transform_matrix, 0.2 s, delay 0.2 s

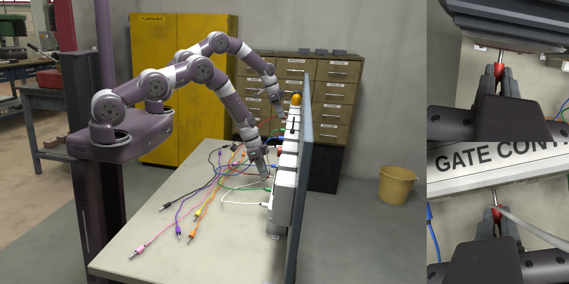R 546 95 55, 40 -1 -91, -2 -100 0, 13. L 572 460 203, 39 0 -92, -1 -100 0, 13. Base. Camera 634 -1025 591, -24 91 -35, 96 27 2
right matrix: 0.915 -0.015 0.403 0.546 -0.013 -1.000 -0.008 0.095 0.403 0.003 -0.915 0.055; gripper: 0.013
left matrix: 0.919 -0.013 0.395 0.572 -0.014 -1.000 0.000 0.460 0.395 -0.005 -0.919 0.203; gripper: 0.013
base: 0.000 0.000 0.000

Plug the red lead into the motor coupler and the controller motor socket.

right matrix: 0.915 -0.014 0.404 0.560 -0.012 -1.000 -0.008 0.094 0.404 0.002 -0.915 0.055; gripper: 0.000
left matrix: 0.914 -0.014 0.404 0.594 -0.016 -1.000 0.004 0.460 0.404 -0.010 -0.915 0.205; gripper: 0.000
base: 0.000 0.000 0.001
